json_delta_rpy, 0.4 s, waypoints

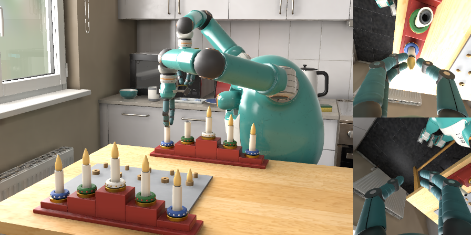R 299 -173 249, -1 -1 -100, -42 91 0, 34, tips 0 -26 146, 12 24 146, -12 25 147. L 407 89 130, 1 0 -100, 28 96 0, 18, tips 0 18 146, 12 -17 146, -12 -17 147. Base. Camera 611 1651 467, -15 -97 -20, -99 15 1

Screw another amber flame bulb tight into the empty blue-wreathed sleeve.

{"right": {"position": {"x": 0.0, "y": 0.1, "z": 0.1}, "thumb": {"thumb_x": 0.0, "thumb_y": 0.6, "thumb_z": -0.1}, "index": {"index_x": 0.0, "index_y": 0.1, "index_z": -0.1}, "middle": {"middle_x": 0.0, "middle_y": 0.1, "middle_z": -0.1}}, "left": {"position": {"x": -0.1, "y": 0.1, "z": -0.2}, "rotation": {"roll": 0.0, "pitch": 0.0, "yaw": -7.1}, "grip": 0.05, "thumb": {"thumb_x": 0.0, "thumb_y": -5.0, "thumb_z": 0.0}, "index": {"index_x": 0.0, "index_y": 5.4, "index_z": 0.5}, "middle": {"middle_x": 0.0, "middle_y": 6.0, "middle_z": -1.0}}, "base": {"forward": 0.0, "left": -0.1, "turn_left": 0.0}}
